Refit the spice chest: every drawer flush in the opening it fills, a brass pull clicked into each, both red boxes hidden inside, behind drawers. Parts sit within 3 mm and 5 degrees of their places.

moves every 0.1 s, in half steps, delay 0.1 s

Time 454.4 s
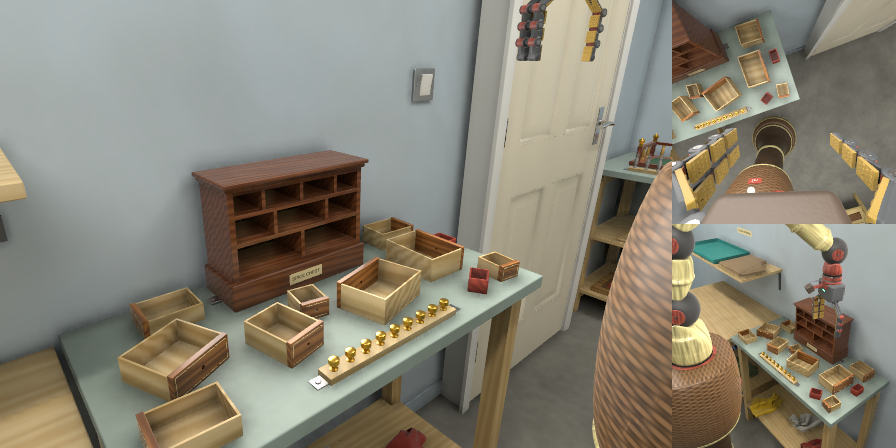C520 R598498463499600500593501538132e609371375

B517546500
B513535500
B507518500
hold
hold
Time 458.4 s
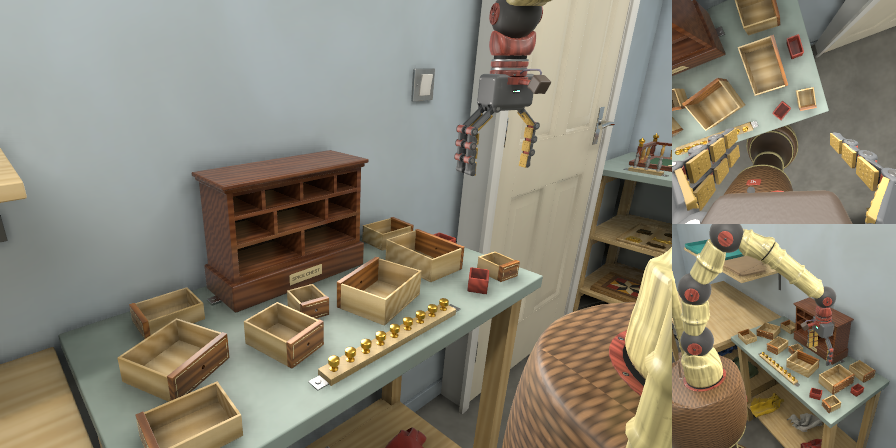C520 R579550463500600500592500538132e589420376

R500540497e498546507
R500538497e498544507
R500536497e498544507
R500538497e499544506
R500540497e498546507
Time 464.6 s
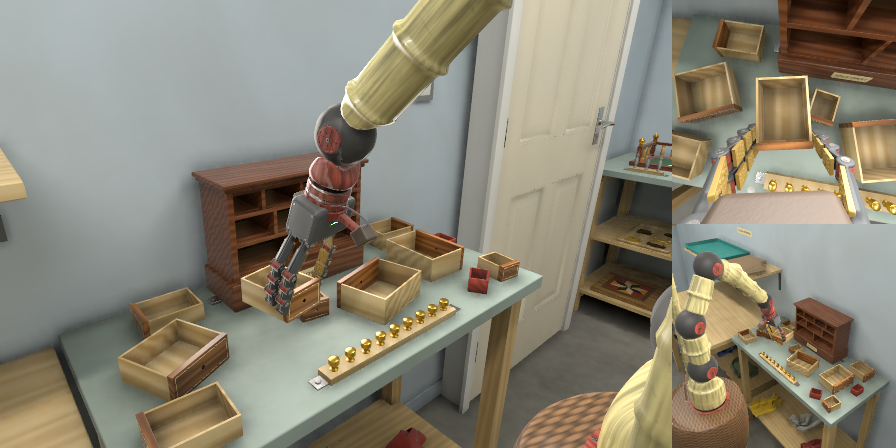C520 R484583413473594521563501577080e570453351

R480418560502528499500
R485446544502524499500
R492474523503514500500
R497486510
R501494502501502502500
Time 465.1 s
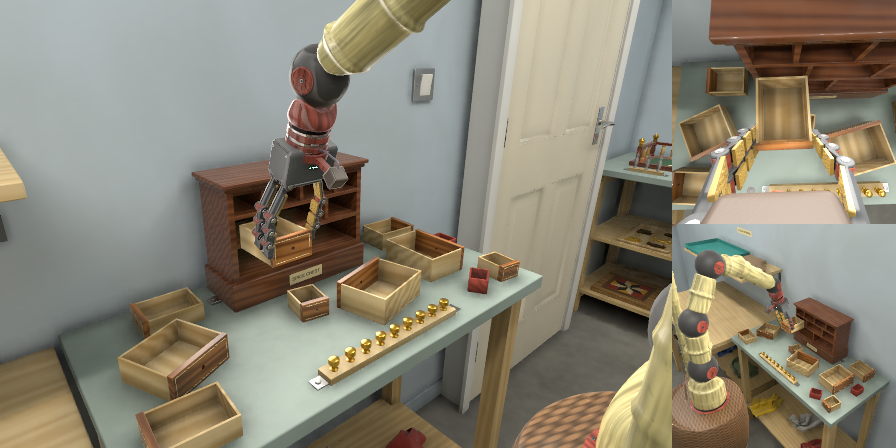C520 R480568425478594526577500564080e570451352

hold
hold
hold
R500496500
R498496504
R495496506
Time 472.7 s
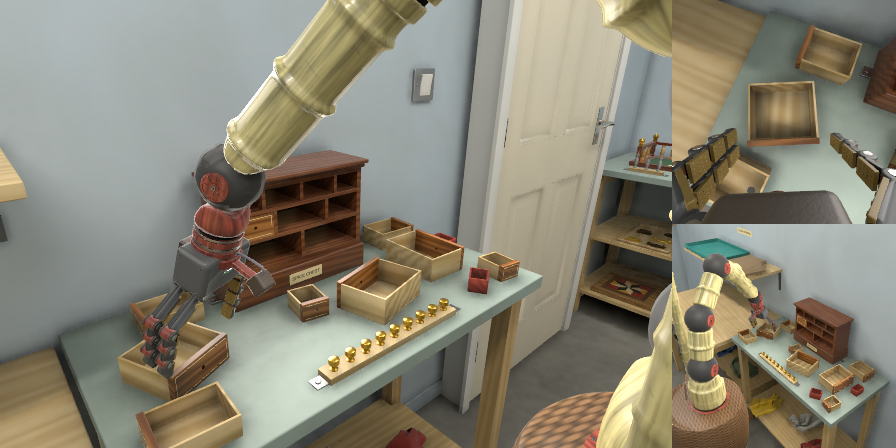C520 R448596388469594515544500590132e546462352

R496528501
R498524501
R498520501500500500475
R500514500
R500506500
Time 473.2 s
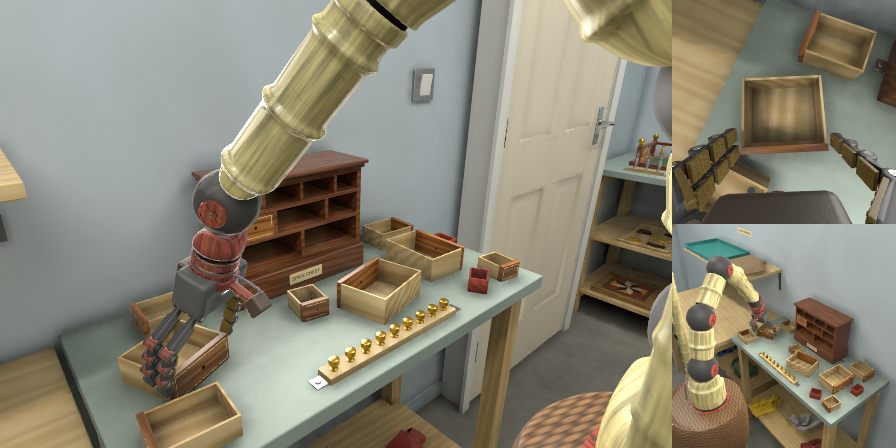C520 R446604389470594515544500590132e540465354

R503502498
hold
hold
R503496500
hold
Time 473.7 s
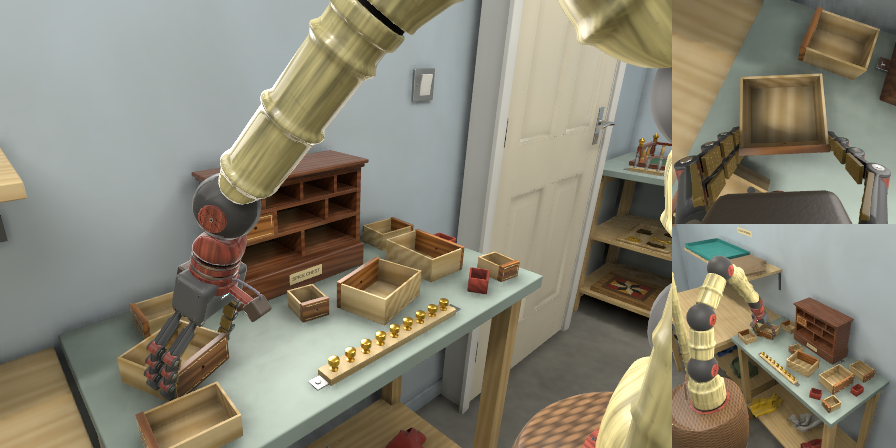C520 R446605389470594515544500590118e540466354

hold
R523472518498508501500
R546448538498514501500
R571430562501518502500
R588434574502518499500
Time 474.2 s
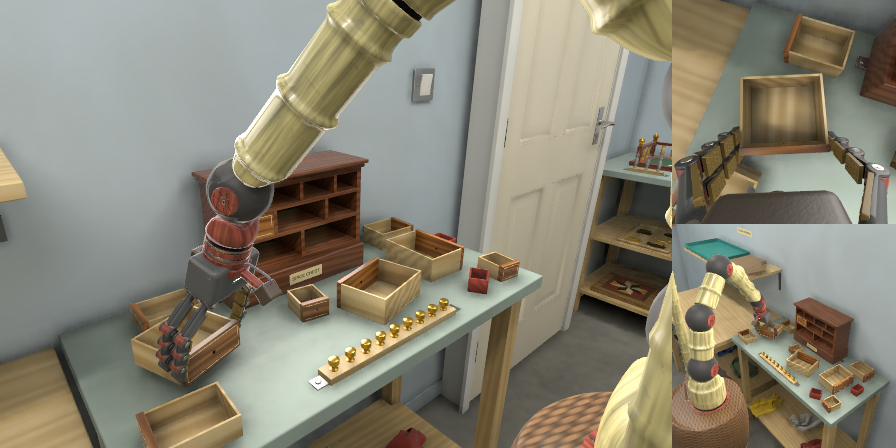C520 R452599394470594516550501587118e544463354

R592438583502518499500
R593442585502518499500
R593444585502518499500
R593444585502518499500
R593444588500518497500
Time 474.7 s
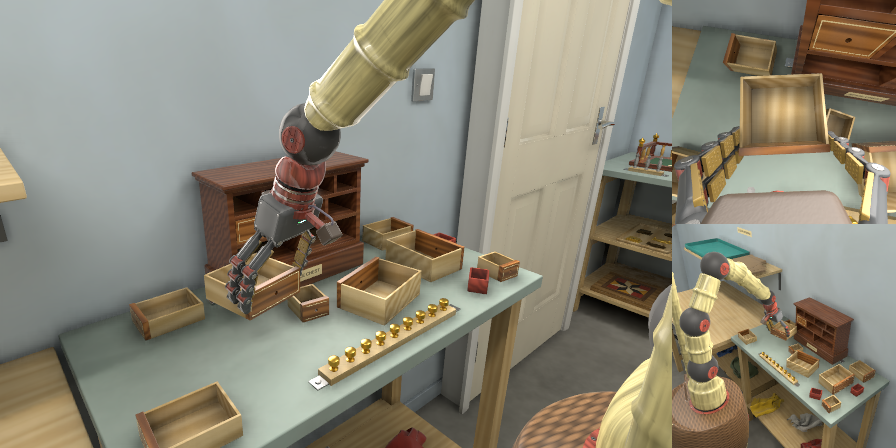C520 R475585415472594521562501578118e562455355

R593446591500518497500
R590448590502518499500
R585452587502518499500
R564462569502516499500
R540472550502514499500
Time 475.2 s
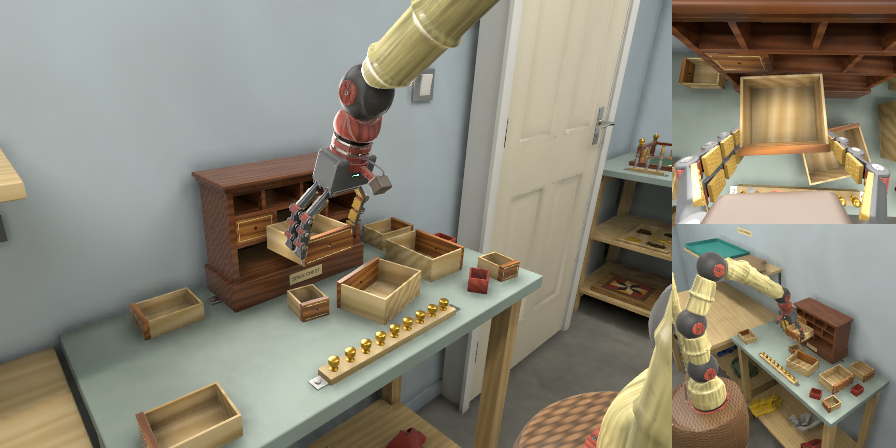C520 R496573437476594524573501568118e574452355

R518486527
R508492511502504499500
R504496502
R503494500
hold
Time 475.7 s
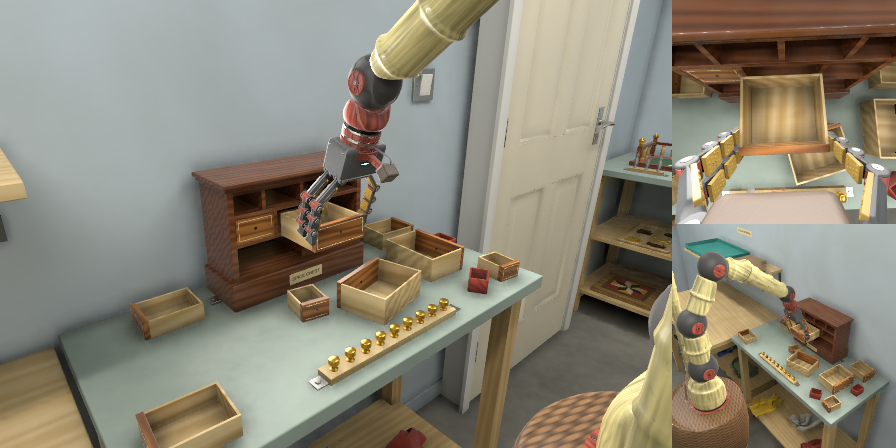C520 R500571443478594526577500564118e575452356

R503496500
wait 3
R501496502
R498496504502502499500
R496496508
R496496508
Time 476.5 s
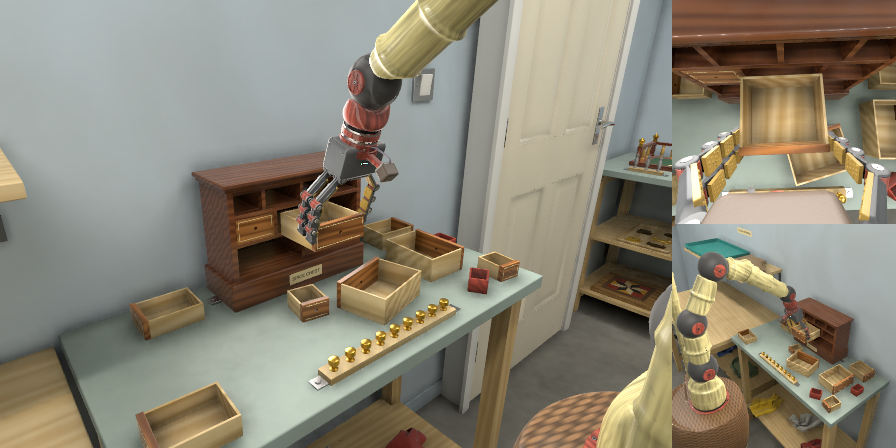C520 R500570443478594526577500564118e575452357

R496496508
R498496507500500500500
R496494505
R496494505
R495496506
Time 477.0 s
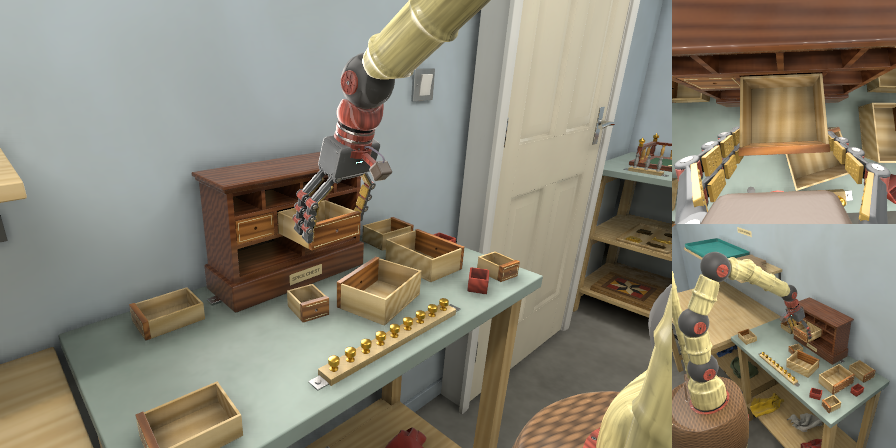C520 R498570445479594526577499563118e573452358

R498496507
hold
hold
R503496498
hold
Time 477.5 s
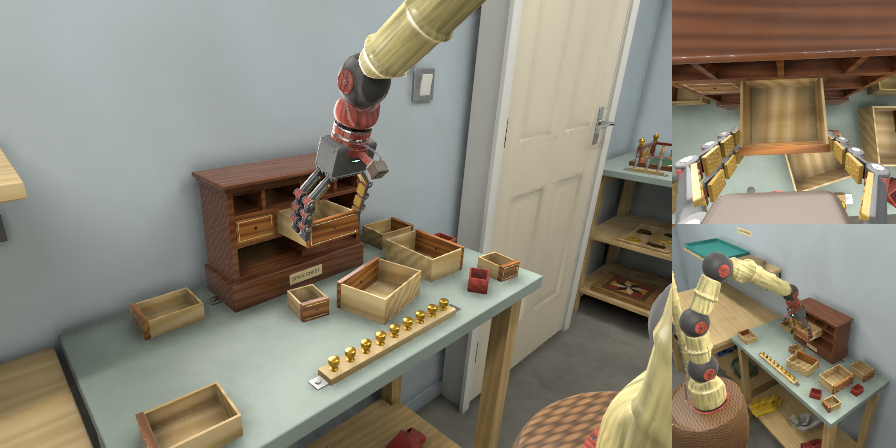C520 R497570447479594526577499563118e572453359

R502498499500502500500
R495498506
R488498517
R479496528
R475496534
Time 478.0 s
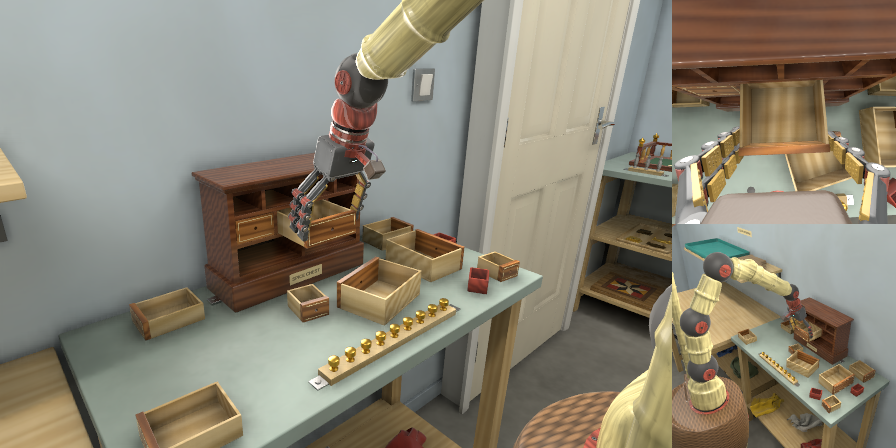C520 R495571448479594526578499563118e571453361

R474496535501500502500
R475496534
R478494531
R484496525501500502510
R492496513500500500509
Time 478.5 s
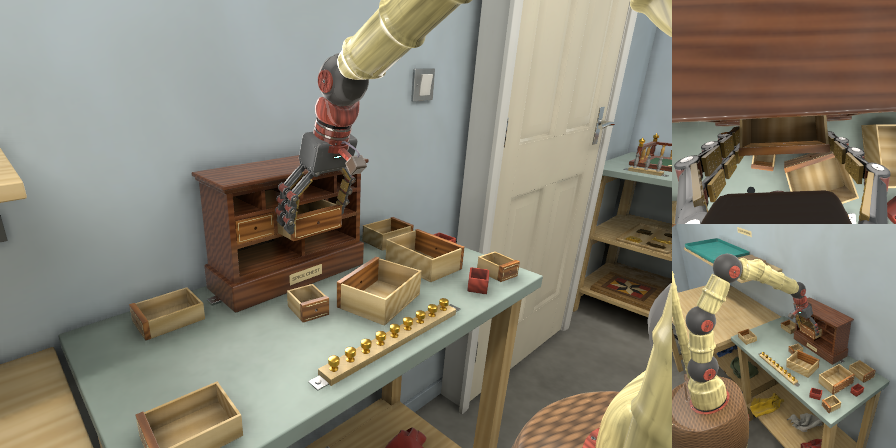C520 R488571457479594526578500563118e565456368

hold
R503494500
hold
hold
hold
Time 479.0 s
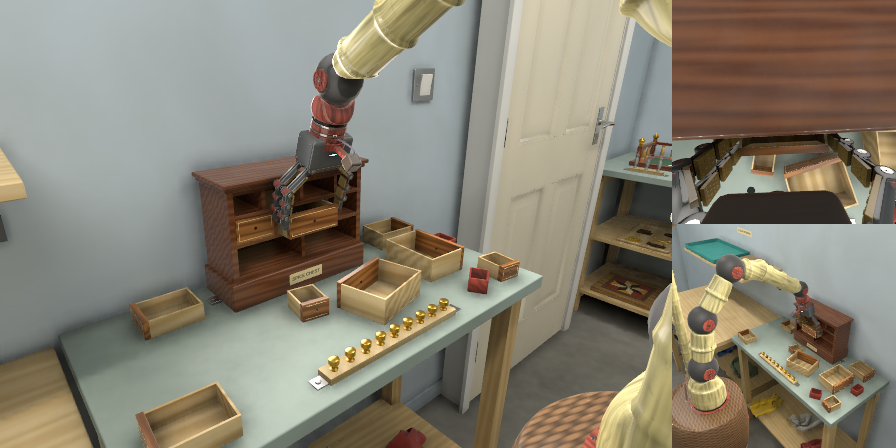C520 R487570459479594526578500563127e564457369

hold
R516500481509500508500
R529502466516500515500
R540502453520500517500
R539498458519500516500
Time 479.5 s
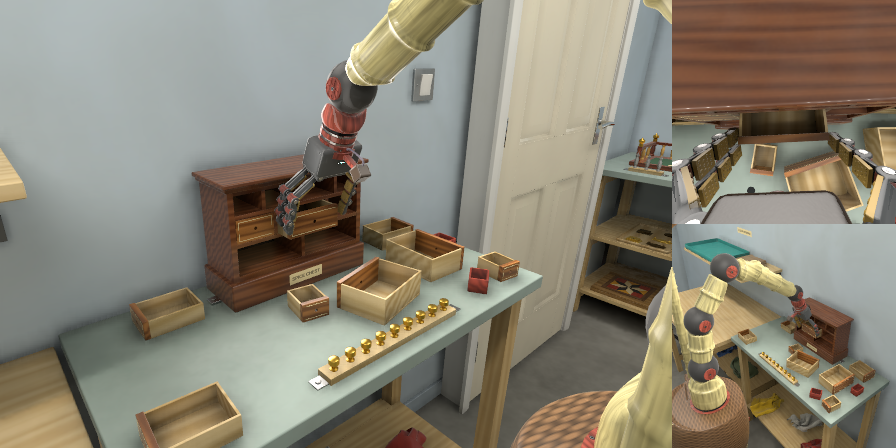C520 R489571456475592531578500563127e568455365

R539504486513500510500
R542502519
R545502536
R542498536
R522498526
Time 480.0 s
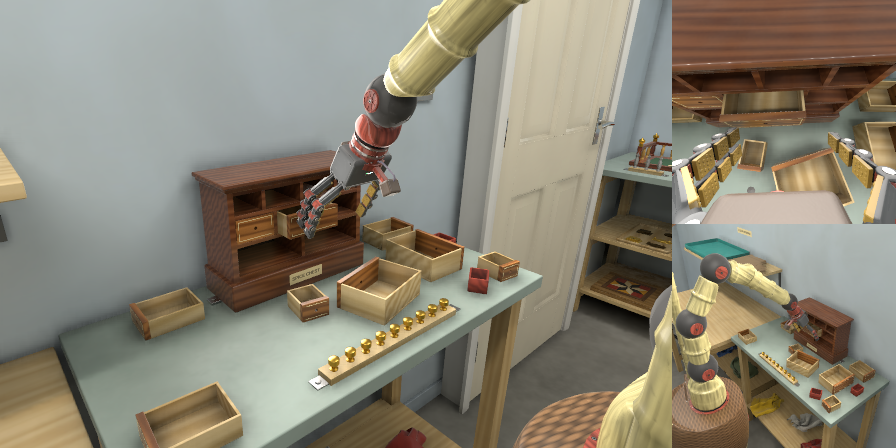C520 R500572456468586539578500563127e575453359

R500494520
R484496522
R479496528
R478496531
R482496529
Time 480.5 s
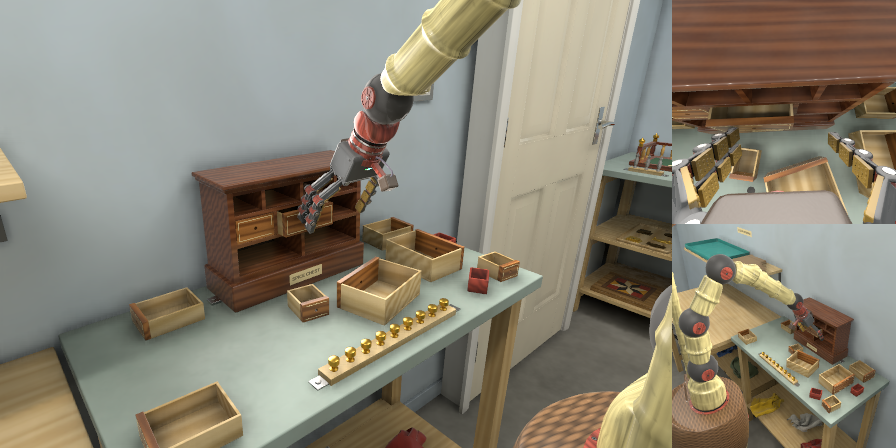C520 R498572462468586539577500563127e573454363

R486496521
R490496513
R494496509
R498496507
hold
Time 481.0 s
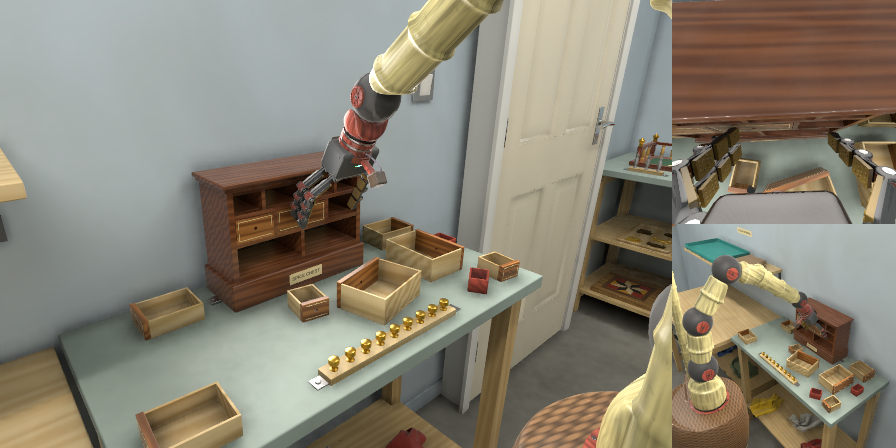C520 R495572467468586539577500563127e570456367

hold
R529502506497486500467
R559506508495470496500
R583512521492456493500
R592514539491448492500
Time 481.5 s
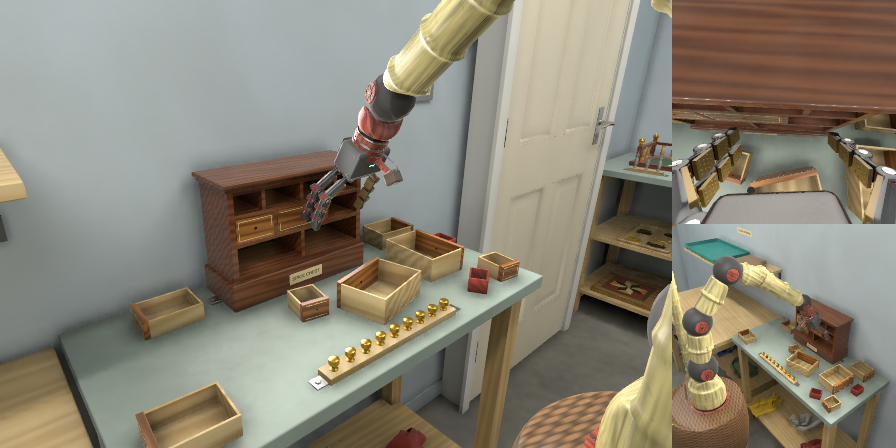C520 R500573468466587535571500571127e572456369

R594520562492442489500
R595526581493436488500
R593526595495434486500
R589526603496436485500
R580526610500438483500
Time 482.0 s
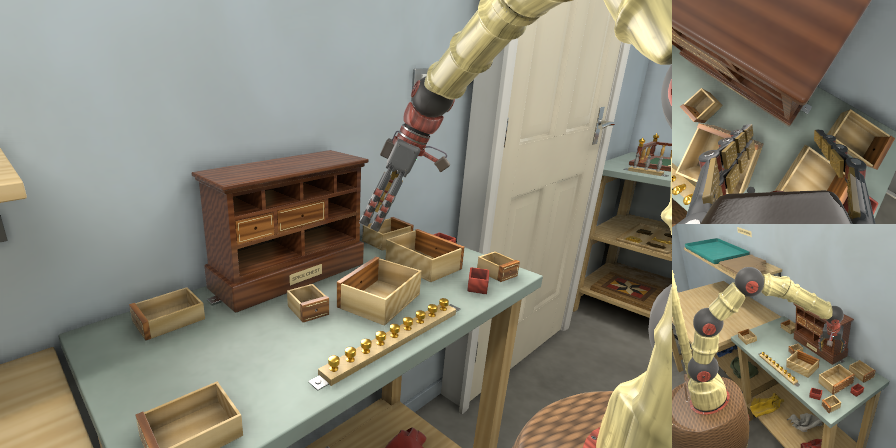C520 R525580487463593507521501598095e577465389

R571528615502438483500
R562526616504440485500
R550526610505444486500
R541524604506448488500
R531524594509450488500
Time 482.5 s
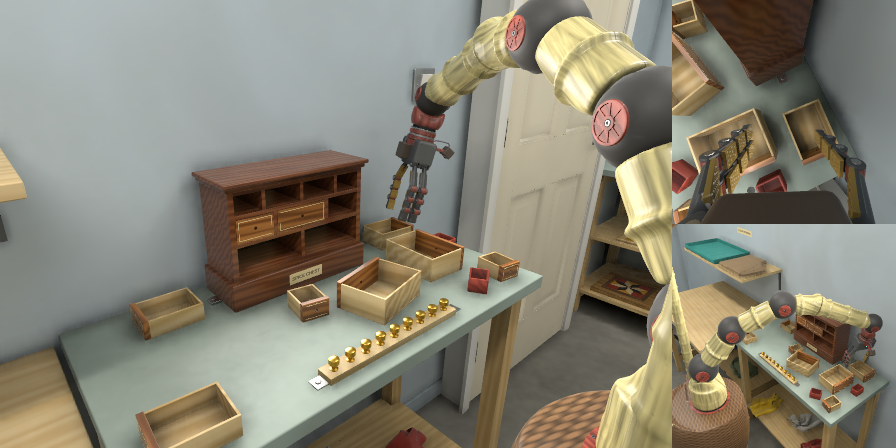C520 R541587516476597491469501595095e577488419

R523526588509452488500
R512520563508464491500
R504512532506482495500
hold
hold
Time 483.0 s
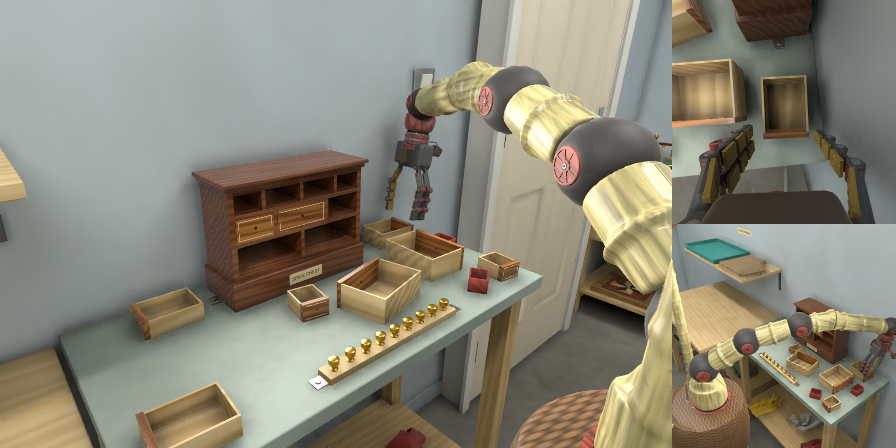C520 R545593532485598489442500581095e575512436

R498494494502500499500
hold
hold
hold
hold
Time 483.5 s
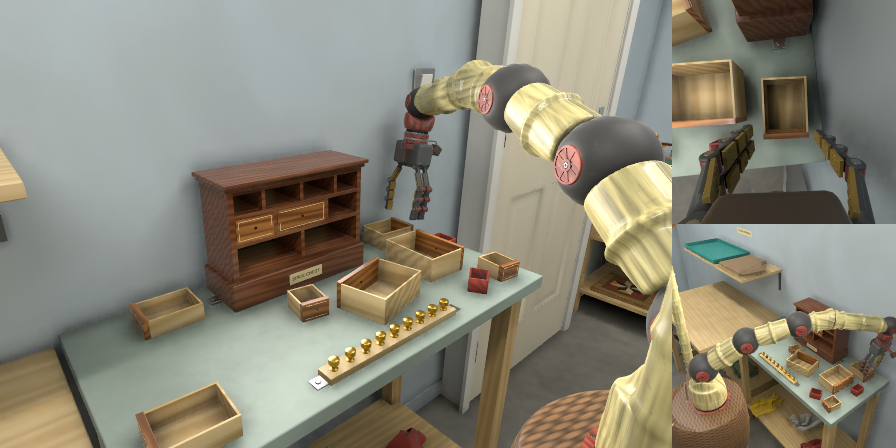C520 R545592532486598490442500581095e575511436

R499494496
R498496494
R498496494
hold
hold
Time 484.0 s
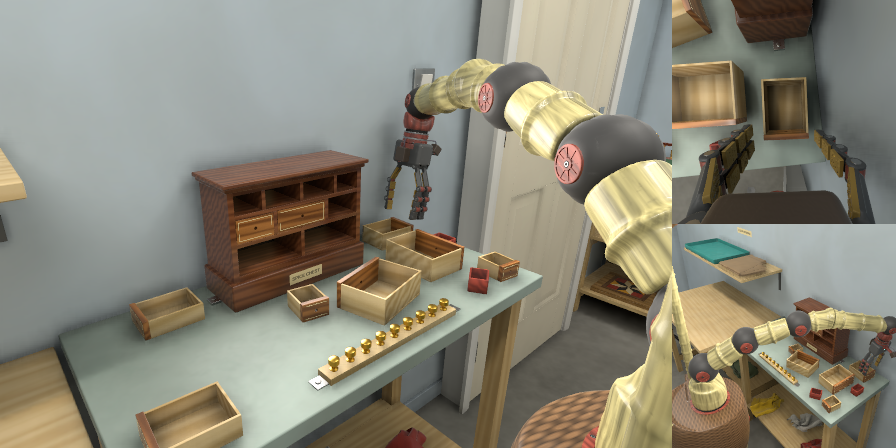C520 R545592532486598490442500581095e575511435

hold
R493512498
R488526497
R489536496
R498530497
R502526496
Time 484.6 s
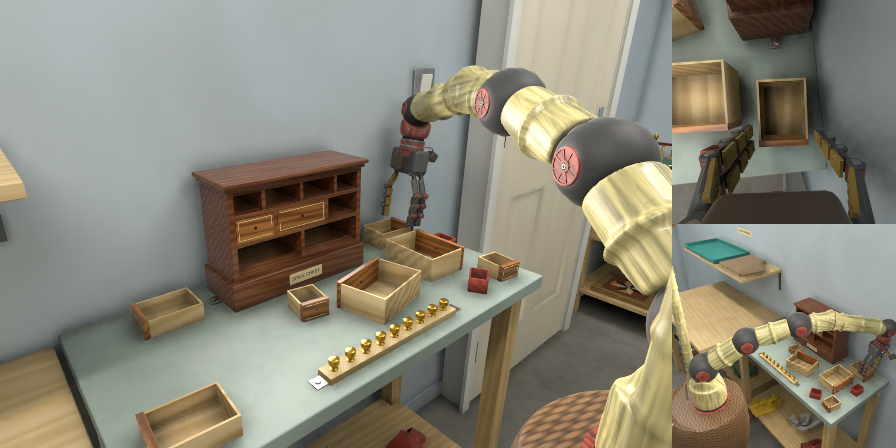C520 R543598532486598490442500581095e574513436

R502522496500500500474
R500516497
R500508497
hold
hold
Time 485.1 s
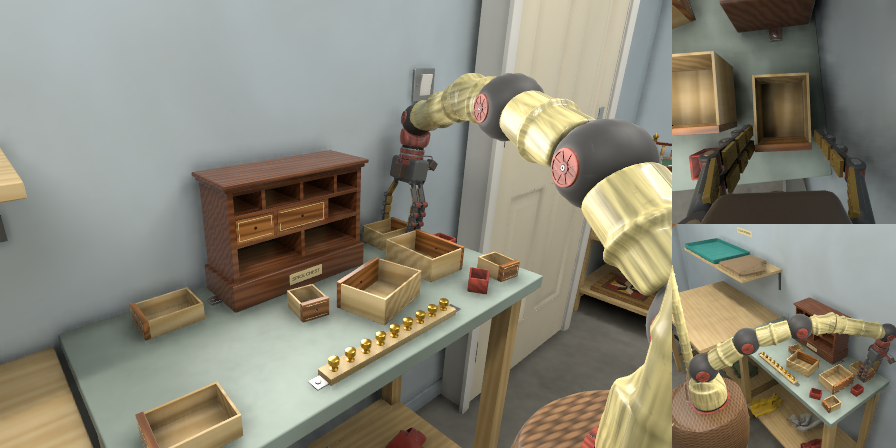C520 R543603532486598490442500581095e574515437

R499496496
hold
hold
hold
hold
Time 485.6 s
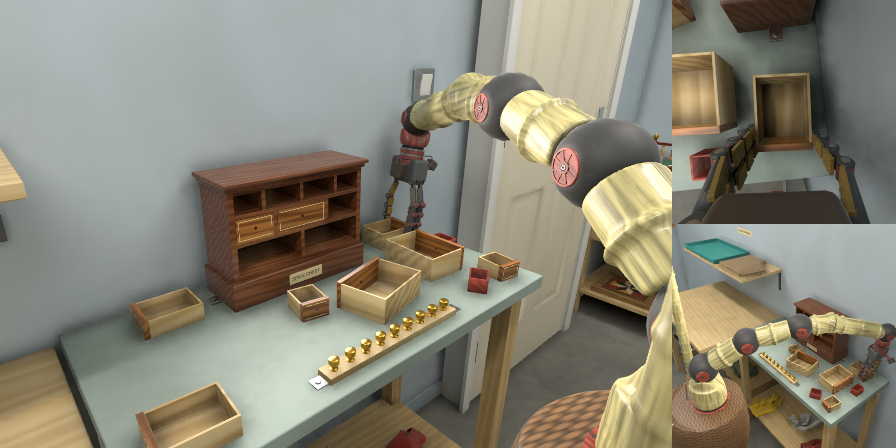C520 R543603532486598490442500581080e574515436

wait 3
R500500497
hold
hold
R502470493500506500500
R502438486500512500500
R505412464501522502500
R508412437500532500500
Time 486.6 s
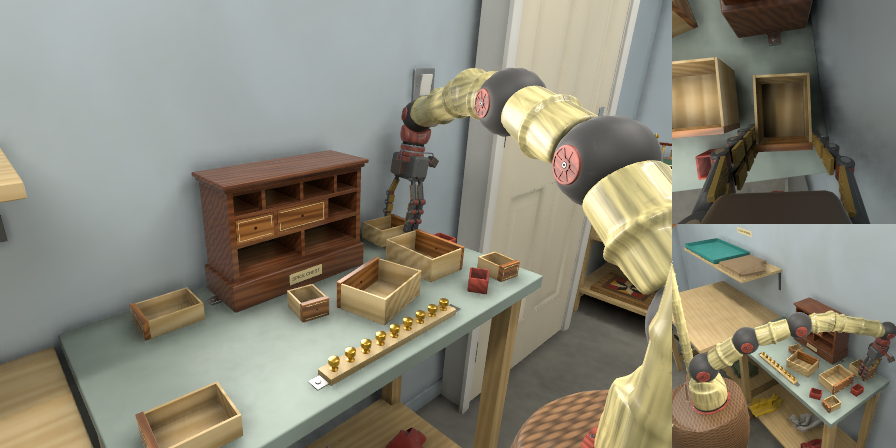C520 R543598531486598490445500584080e574511435

R509424416500540500500
R505436404499542498500
R501448394497542500500
R497452385497544500500
R492456376497548500500
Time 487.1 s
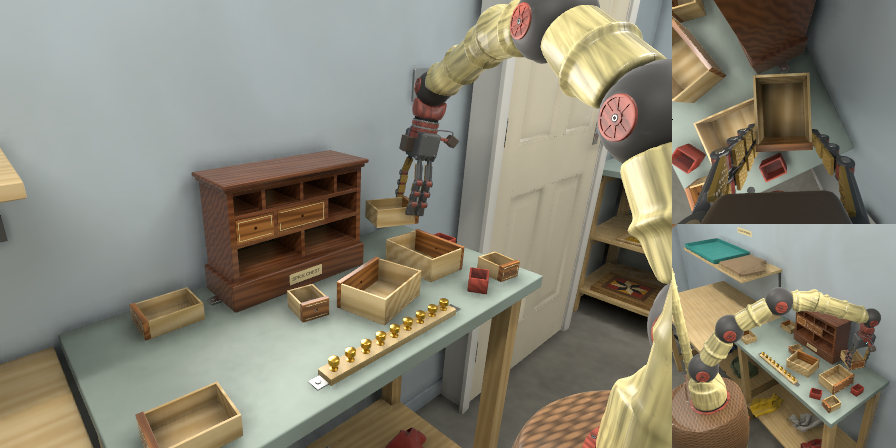C520 R545581511483598497476499597080e578482414

R486458371497552500500
R479464371497554500500
R468468374497556500500
R457474380497560500500
R446476391497562500500
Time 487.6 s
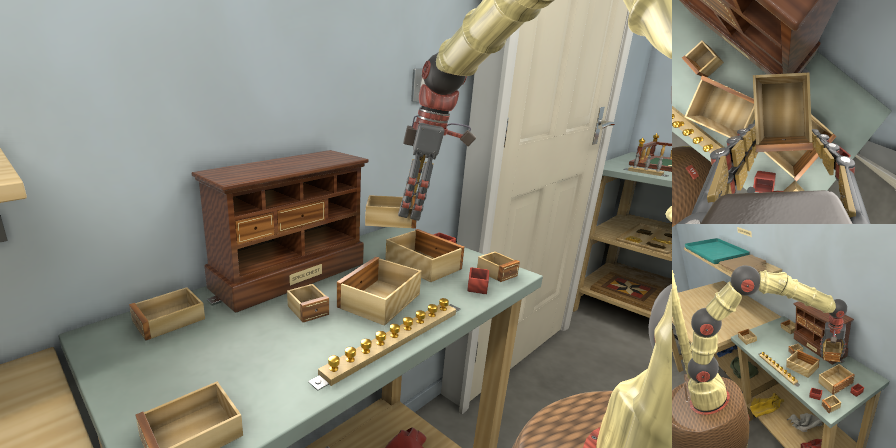C520 R540572479483598505522499598080e580461383

R439480408497564500500
R432484436497562500500
R437490462498556501500
R452494489498540501500
R472496503498524501500
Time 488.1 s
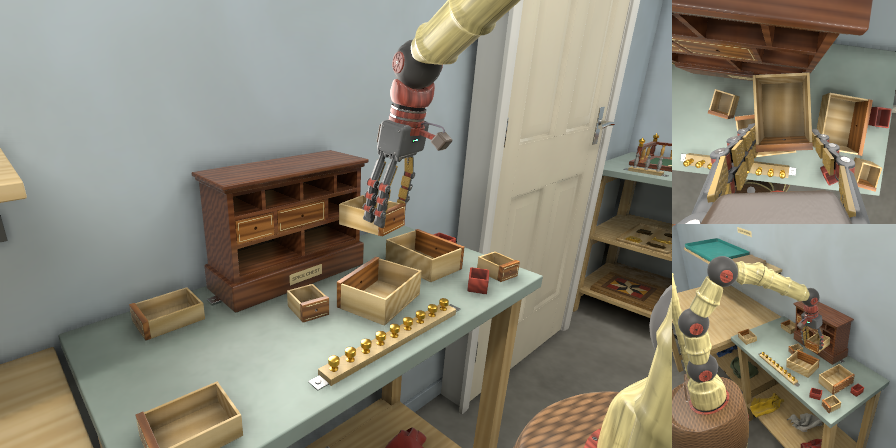C520 R525568459488598512569499573080e578455366

R489494508498512501500
R498496504501506502500
hold
hold
R502494499500500500500
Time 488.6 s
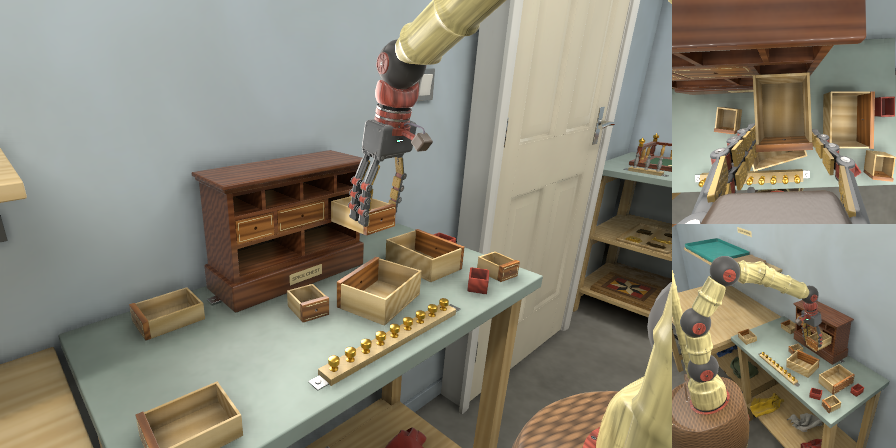C520 R521568460489598513577500564080e576455367

hold
hold
hold
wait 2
R504496499
R506496501
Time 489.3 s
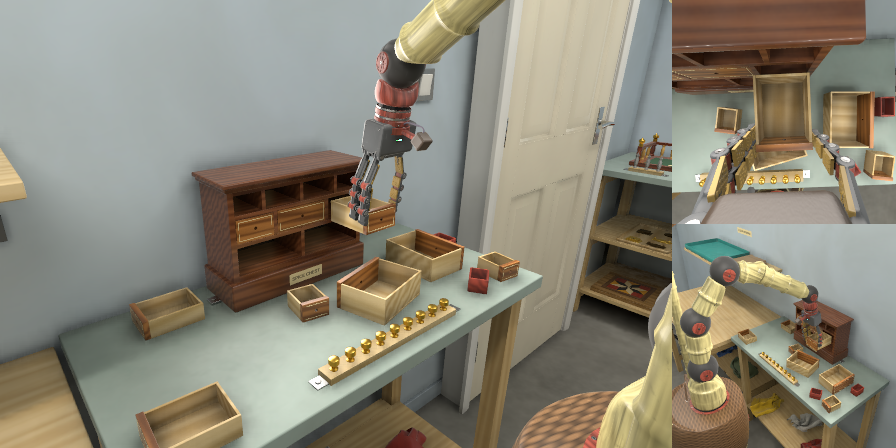C520 R520567460489598513577500563080e576455367

hold
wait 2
R503496500
R501498504
R499498508501500502500
R497498510
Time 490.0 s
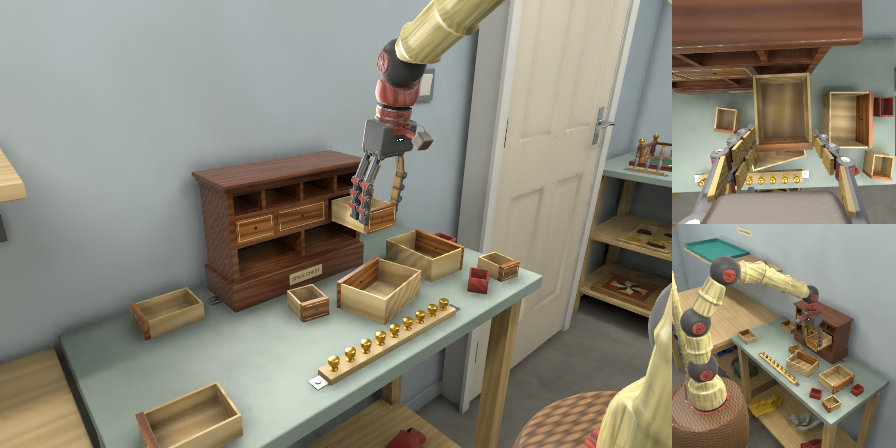C520 R521567460489598513577500564080e576455367

R497498510
R498498507501500502500
R498496507
R496496505
R496496505
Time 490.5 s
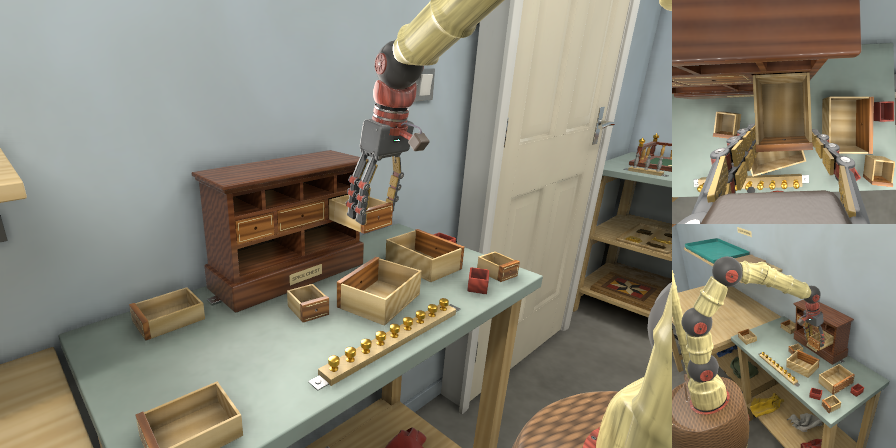C520 R519568463488598514577500564080e575456369

R496496505
hold
hold
hold
R496498508
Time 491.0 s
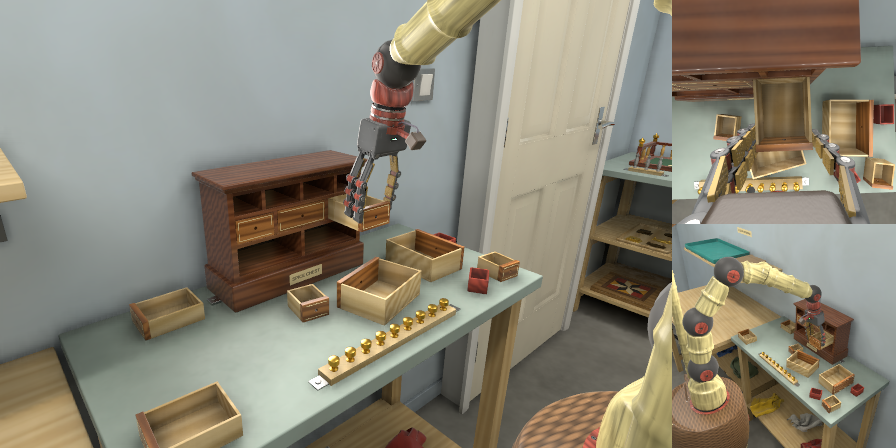C520 R518568464488598514577500564080e574456370

R488498517
R479498528
R475496534
R474496535
R475496534
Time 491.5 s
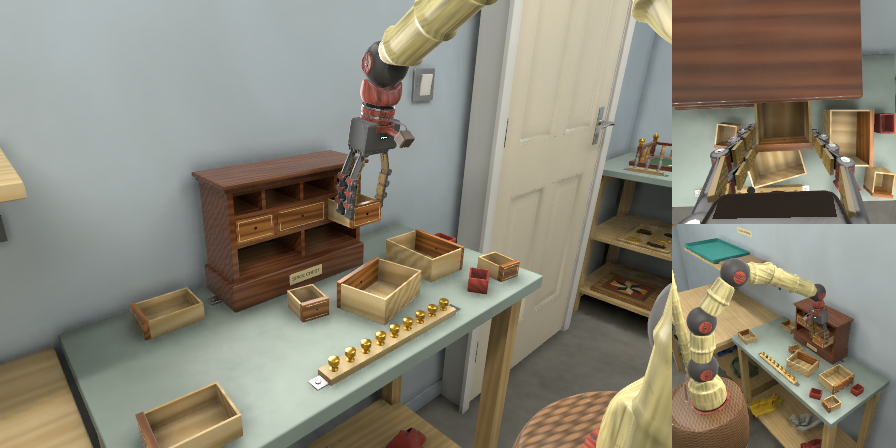C520 R514568469488598514577501564080e571459375

R480496530
R484494525501500502510
R492494513501500502509
R499496506
hold
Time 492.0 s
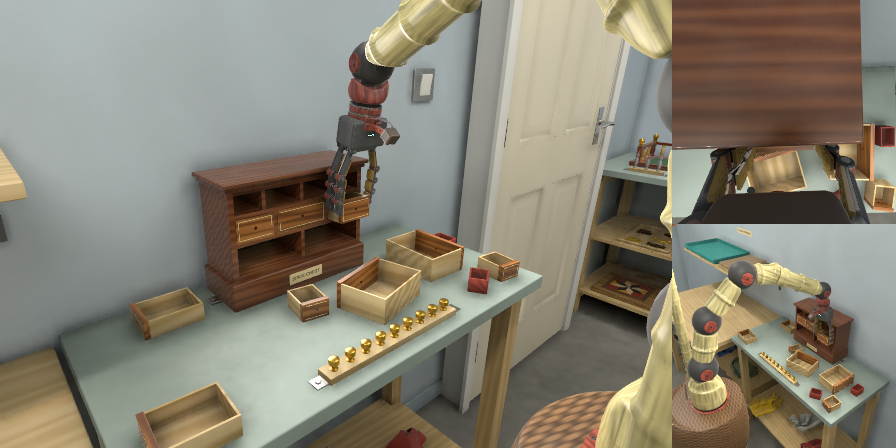C520 R508568476488598513577501564081e567462381

hold
hold
hold
hold
hold
R517502480514500512500
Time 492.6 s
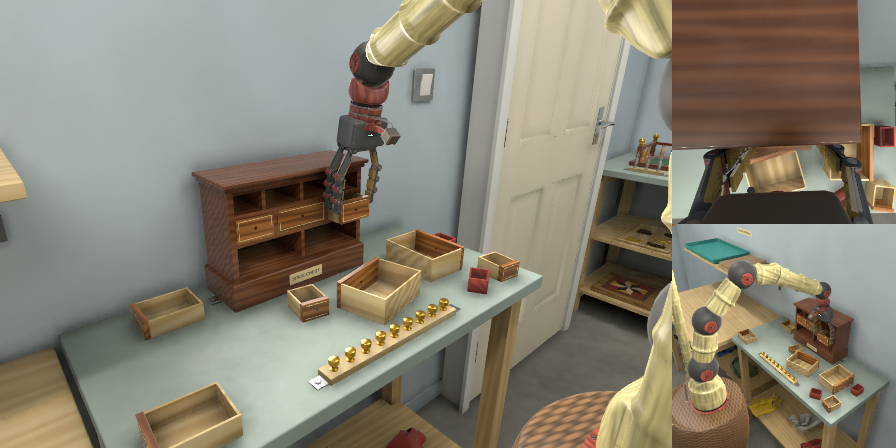C520 R509568476488598514577501564089e567462381

R531508462531500524500
R542506446538500531500
R544502452537500530500
R548504487524502519500
R546504521
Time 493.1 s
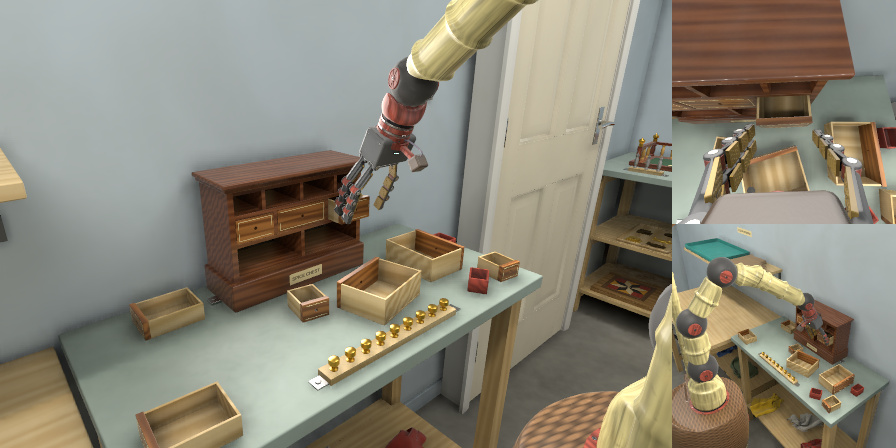C520 R515569468470589535577501564089e579455363

R524500535
R499500528
R484494522
R480494523
R479494528
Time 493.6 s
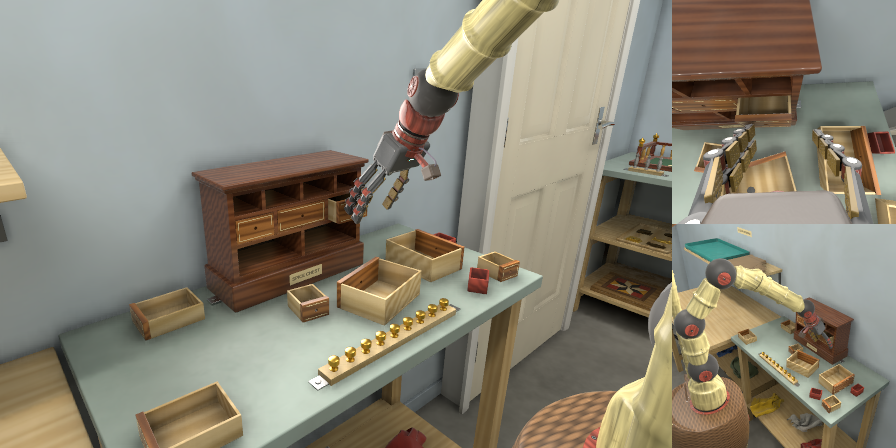C520 R519570474468586539577500563089e580456365

R479498528
R485496524
R491496514
R494494509
R496496505
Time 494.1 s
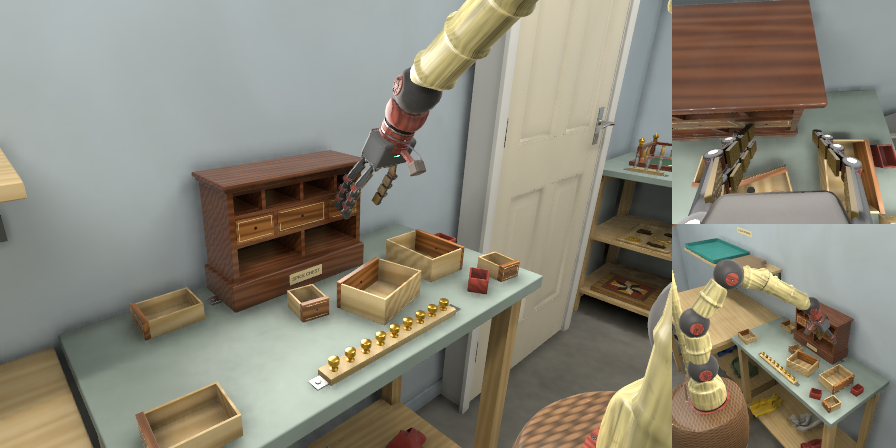C520 R514570480468586539577500563089e577458370

hold
hold
R524500495499478498500
R550504487498456497460
R578508487496442498460
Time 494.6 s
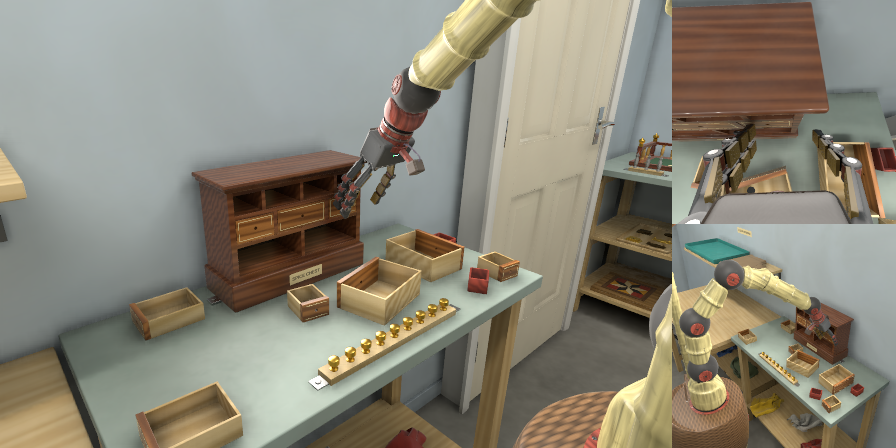C520 R513570480468586538577500564089e577458371

R590510490495438496460
R596514495496434495500
R597518500497434492460
R598522501498434491460
R600522503498434491460
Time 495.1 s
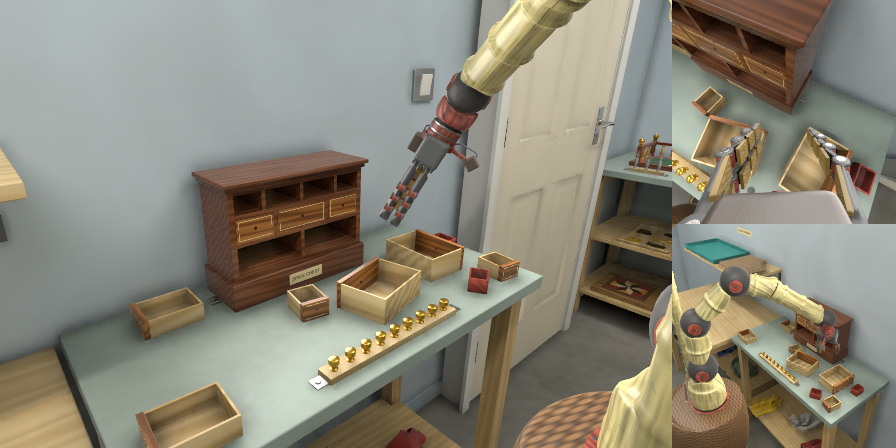C520 R536574479457589513529500596069e585462379

R598524504498434491462
R595526504501436492500
R588530504503436490500
R580532503503436490500
R564534502503438490500
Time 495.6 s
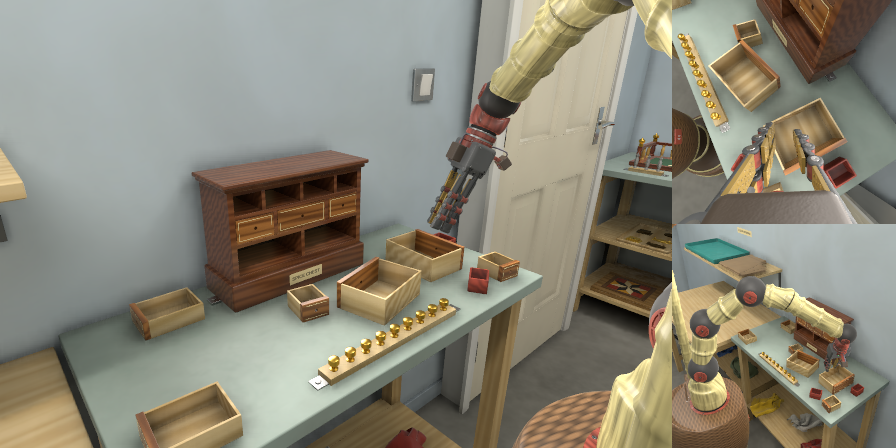C520 R560581480462592490472500596024e591469393

R547532502502446493500
R524520502504468495500
R509506498
R499498496502498499500
R499496496
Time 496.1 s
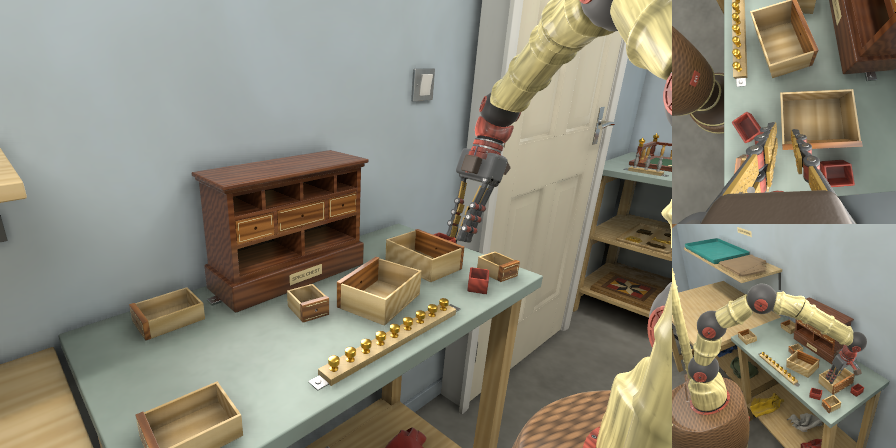C520 R570588481472594479440500580022e592474401

hold
R500506500
R500520497
R498534494
R495538494
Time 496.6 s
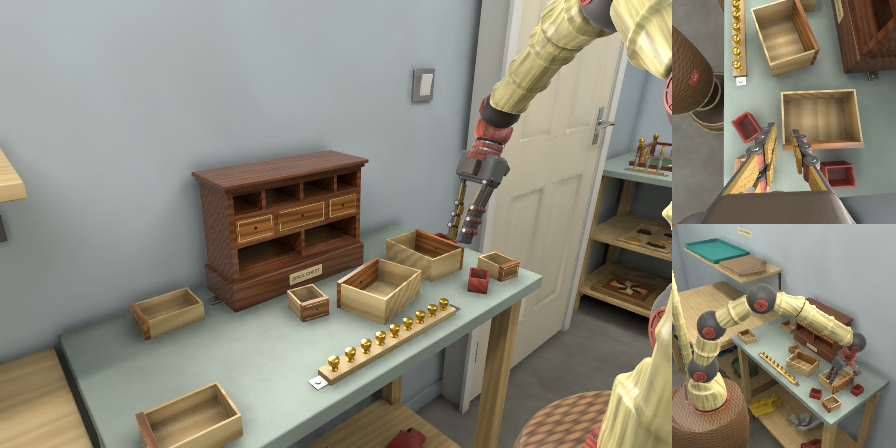C520 R570590481472594479440500580022e592475402

R495536494
R495530494
R496522495500500500478
R498514497
R500506497
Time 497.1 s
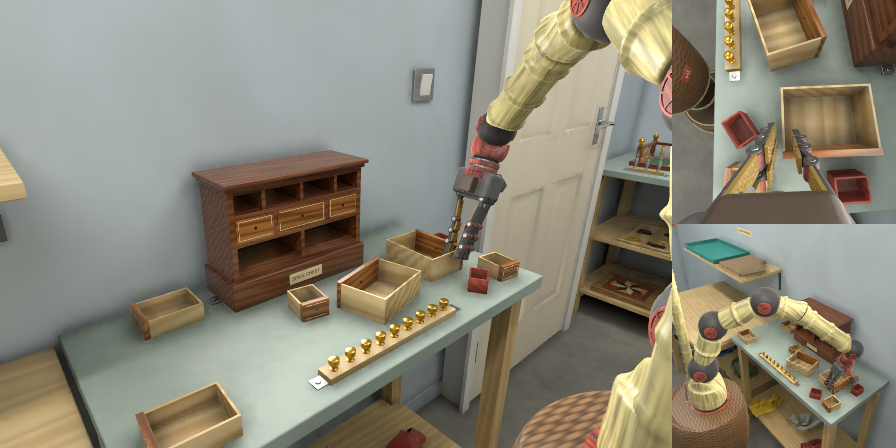C520 R569599480472594479440500580022e592478404

R500500497
hold
hold
hold
hold
